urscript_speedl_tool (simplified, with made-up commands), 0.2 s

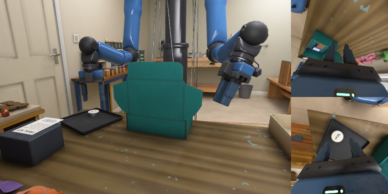R -235 202 762, 1 100 -2, 100 -1 2, 62. L 242 162 549, -41 91 -12, 19 -5 -98, 28. Base. Camera 288, -1 26 97, 100 2 0

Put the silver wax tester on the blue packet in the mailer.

right: speedl(in_tool([0.009, -0.029, 0.010, 0.03, 0.06, -0.49]), a=5)
right: rq_move(85)
left: speedl(in_tool([0.000, 0.000, 0.000, 0.00, 0.00, 0.00]), a=5)
left: rq_move(179)
set_base([0.000, 0.000, 0.00])
